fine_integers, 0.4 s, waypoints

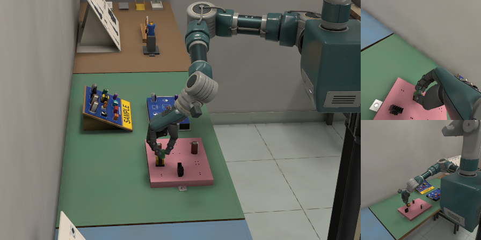R 521 58 84, 0 0 -100, 100 -4 0, 8, tips 15 34 124, 24 56 126, 6 57 125, -10 40 58, -21 40 53. Base. Camera 576 1558 954, -6 -89 -46, -100 6 3
52060,5847,8401,22593,21764,39,800,1457,3365,12439,2420,5583,12563,582,5747,12540,-980,4035,5834,-2134,4006,5289,0,0,0

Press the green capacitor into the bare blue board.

51428,-4815,9703,25973,17651,-14,0,1662,4671,12039,2220,4883,12263,582,5147,12240,-986,4119,5677,-2151,4162,5121,-1,-11,-3
